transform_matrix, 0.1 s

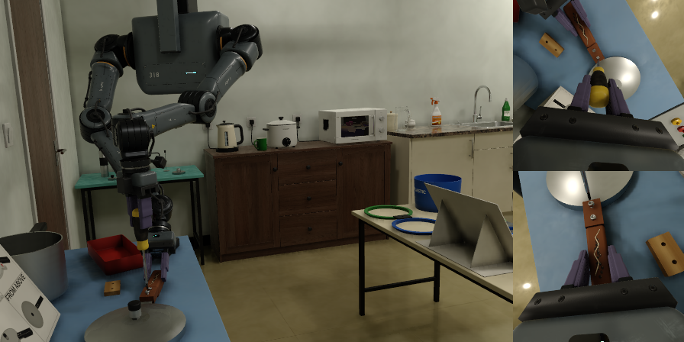R 525 75 35, 69 17 -71, 23 -97 0, 34. L 628 99 217, 0 0 -100, 47 89 0, 29. Base. Camera 1608 592 513, -96 -20 -17, -20 98 -4
right matrix: 0.688 0.233 0.687 0.525 0.164 -0.973 0.165 0.075 0.707 -0.001 -0.708 0.035; gripper: 0.034
left matrix: -0.885 0.465 0.000 0.628 0.465 0.885 0.004 0.099 0.002 0.003 -1.000 0.217; gripper: 0.029
base: 0.000 0.000 0.000

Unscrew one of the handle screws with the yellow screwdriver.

right matrix: 0.688 0.237 0.686 0.525 0.166 -0.972 0.168 0.075 0.707 -0.002 -0.708 0.035; gripper: 0.000
left matrix: -0.549 0.836 0.001 0.628 0.836 0.549 0.003 0.098 0.002 0.003 -1.000 0.217; gripper: 0.000
